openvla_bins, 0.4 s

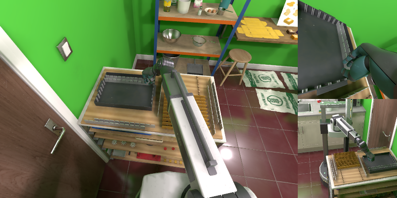R -6 -109 931, 1 59 81, -72 -56 41, 12, tips 15 34 122, 24 61 123, 6 61 123, -8 32 78, -18 32 70. Base. Head 10 53. Camera 1669, 0 -60 -80

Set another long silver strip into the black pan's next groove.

158 141 118 127 94 83 33 128 128 128 128 128 128 128 128 128 128 128 128 128 128 128 128 128 128 128 128
